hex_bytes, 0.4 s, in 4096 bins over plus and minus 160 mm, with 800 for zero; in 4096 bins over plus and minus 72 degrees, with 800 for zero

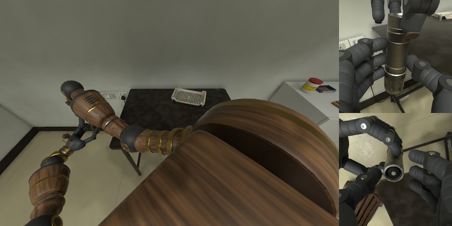R -447 527 413, -16 99 3, 22 1 97, 37, tips 0 -28 145, 23 26 147, 0 26 147, -23 26 146. L -463 585 408, 45 2 89, 88 15 -45, 21, tips 0 21 144, 23 -18 146, 0 -18 146, -23 -20 146. Camera 671, 0 74 68, 100 0 0

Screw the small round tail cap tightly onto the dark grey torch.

8007E48058077FC63DB558008008008008008008008008008008008007FB8057F3802800800F3480080E80C8008017F3800800800800800800
